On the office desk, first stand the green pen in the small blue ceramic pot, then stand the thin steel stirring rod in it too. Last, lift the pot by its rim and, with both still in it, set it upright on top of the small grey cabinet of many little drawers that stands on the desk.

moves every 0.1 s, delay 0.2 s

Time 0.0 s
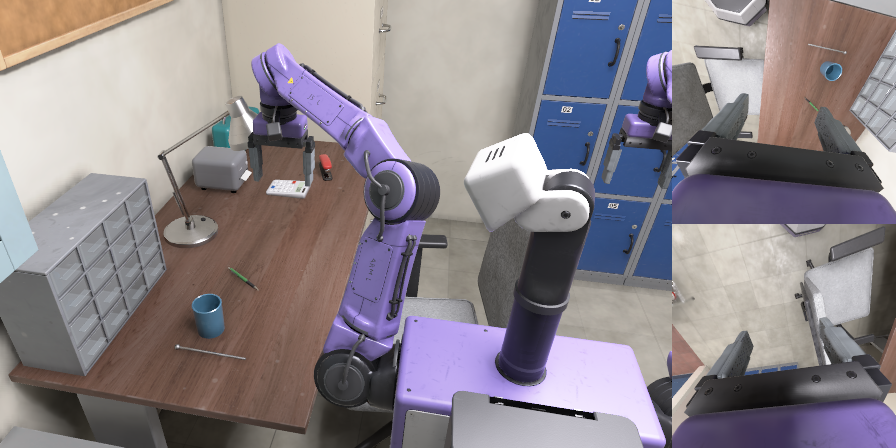C532 R647621479500600500402500520094e652598402 L472621482500600500402500520094e523592420

hold
L498506503
L494517509501499500500
L490530516502496501500
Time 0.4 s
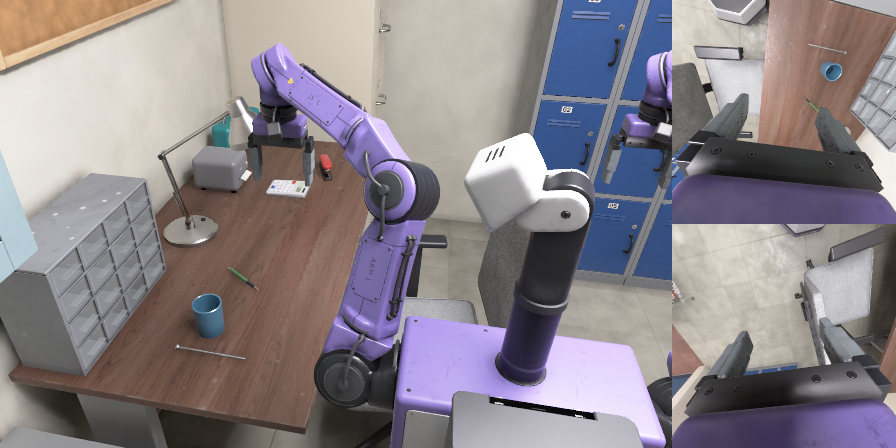C532 R647621479500600500402500520094e652598402 L472621482500600500402500520094e523592420

L486540521504492501500
L483548525507488502500e511514522
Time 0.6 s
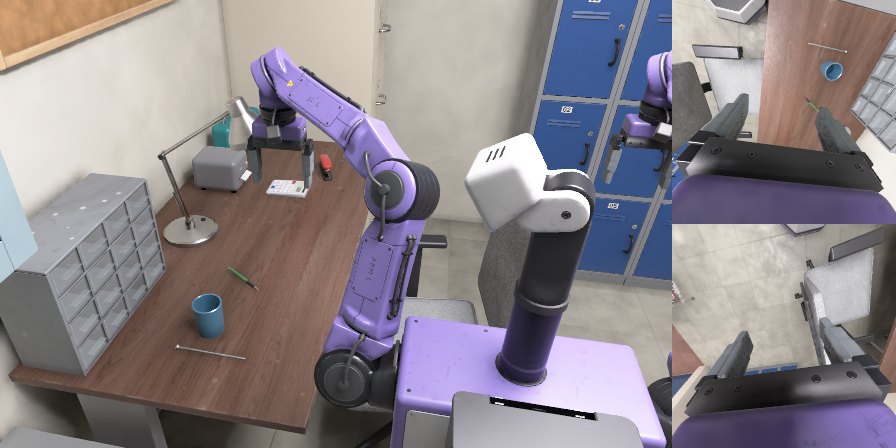C532 R647621479500600500402500520094e652598402 L471625484500600501402499519094e523593422

L481553527509484503490e513517524
L480556529511481504500e513518524
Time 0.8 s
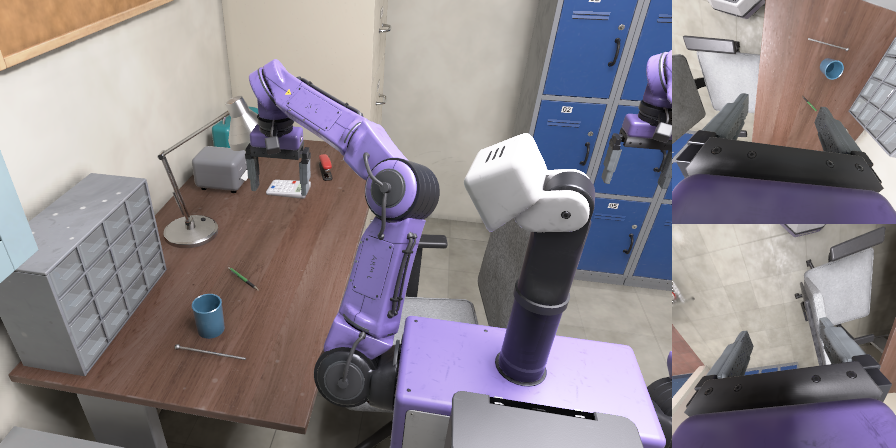C532 R647621479500600500402500520094e652598402 L468632488499600504401499513094e524594425

L479558530512479504490e507515520
L479559530512478504500e505515519
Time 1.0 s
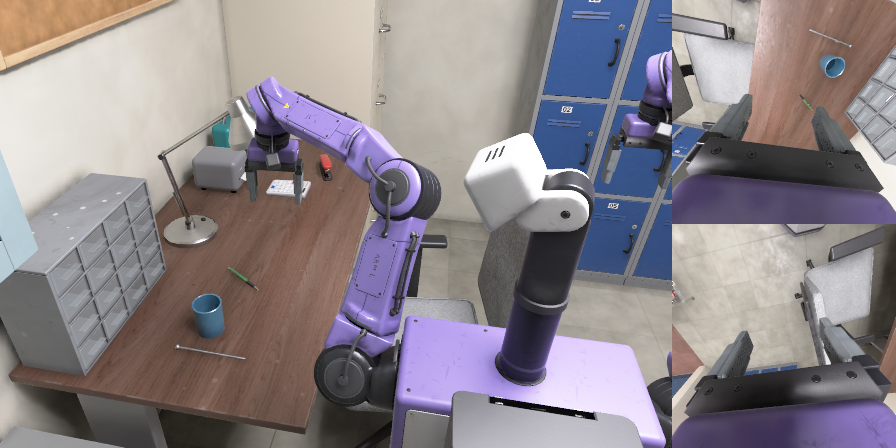C532 R647621479500600500402500520094e652598402 L465641493497600509400496503084e526597429

L479559530512478504490e505517522
L479559530512479504500e505521525
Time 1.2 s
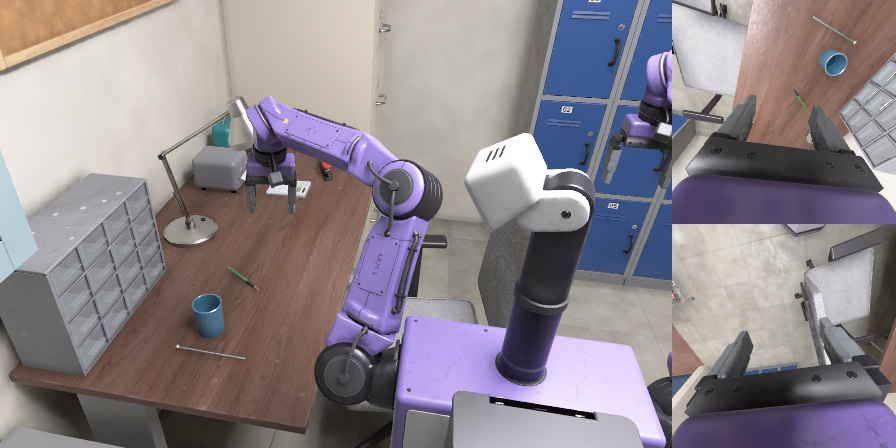C532 R647621479500600500402500520094e652598402 L463648497494599514400495494074e527599431

L480559530512479504489e505524527
L479559530512479504500e503527528
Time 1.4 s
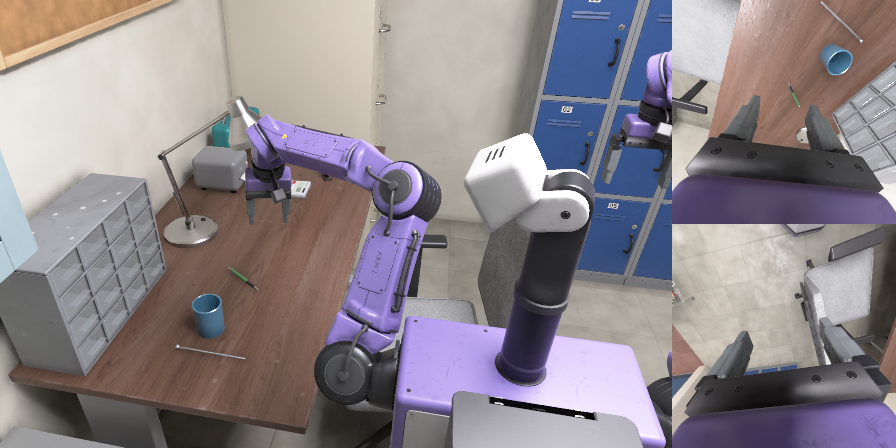C532 R647621479500600500402500520094e652598402 L459660503490597520403494478064e527603437

L479559530512478504491e502529528
L479559530513478504500e500531528
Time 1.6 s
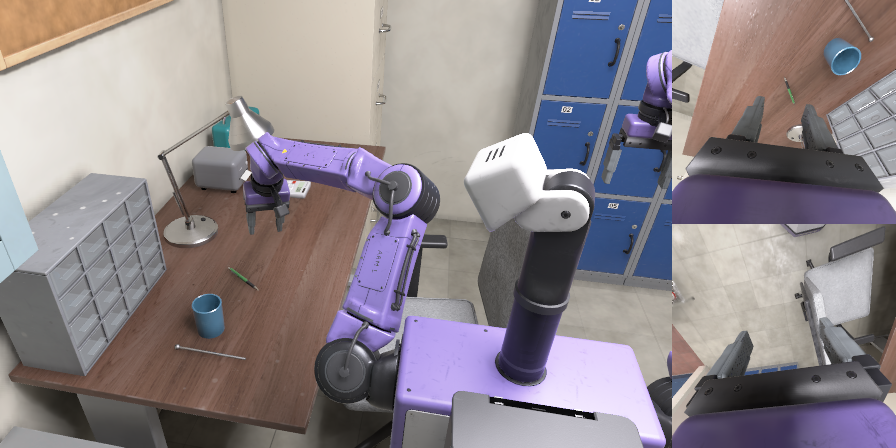C532 R647621479500600500402500520094e652598402 L456668507486596524405494470053e528605439

L480560530513478504490e499534528
L480560530512479504500e497536528
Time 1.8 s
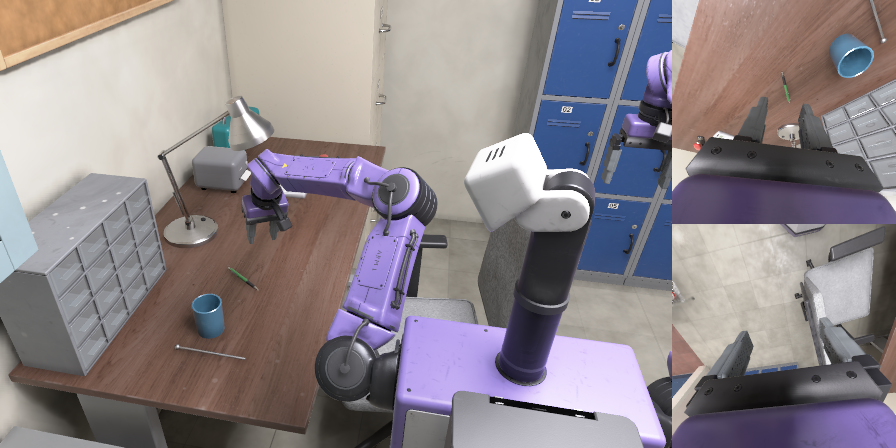C532 R647621479500600500402500520094e652598402 L452679513480594529411494455044e528612446

L480560529512480504500e494539528
L480560529510483503500e490540527
